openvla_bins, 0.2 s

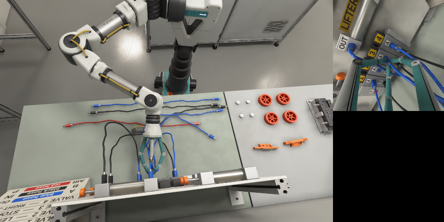R -62 253 745, -3 100 0, -5 0 100, 7, tips 0 -12 196, 9 6 198, -7 4 197. Base. Camera 904, 6 -37 -93

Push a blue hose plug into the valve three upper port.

129 132 126 128 128 128 86 128 128 128 128 128 128 128 128 128 128 128 128
